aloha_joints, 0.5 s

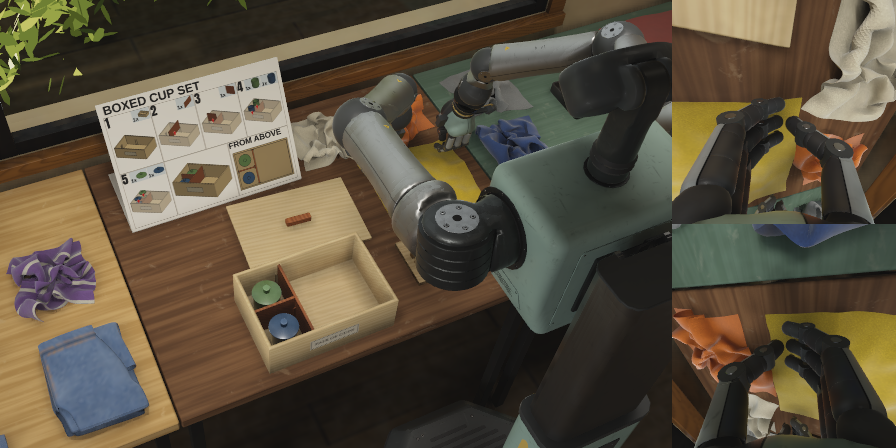R joints 84 22 -120 70 -47 -7 -39, 668 -173 45, 28 1 -96, -96 0 -28, 1, tips 0 -9 145, 23 7 147, 0 10 147, -23 7 146. L joints 81 2 -117 56 -53 -7 -32, 669 29 44, 29 0 -96, 96 1 29, 2, tips 0 11 144, 23 -8 146, 0 -9 147, -23 -6 147. Torso joints 787. Base. Camera -526 773 1554, 55 -30 -78, -42 -90 5
[1.412, 0.037, -2.040, 0.980, -0.929, -0.130, -0.552, 0.02, 0.000, 0.011, 0.144, 0.023, -0.008, 0.146, 0.000, -0.009, 0.147, -0.023, -0.006, 0.147, 1.470, 0.377, -2.091, 1.217, -0.827, -0.122, -0.682, 0.01, 0.000, -0.009, 0.145, 0.023, 0.007, 0.147, 0.000, 0.010, 0.147, -0.023, 0.007, 0.146, 0.787, 0.000, 0.000, 0.000]

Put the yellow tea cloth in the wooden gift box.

[1.426, 0.034, -1.985, 1.001, -1.098, 0.031, -0.541, 0.36, 0.000, 0.033, 0.145, 0.023, -0.030, 0.147, 0.000, -0.030, 0.146, -0.023, -0.030, 0.147, 1.494, 0.385, -2.064, 1.269, -0.999, 0.022, -0.654, 0.36, 0.000, -0.032, 0.145, 0.023, 0.031, 0.146, 0.000, 0.031, 0.147, -0.023, 0.031, 0.146, 0.787, 0.000, 0.000, 0.000]
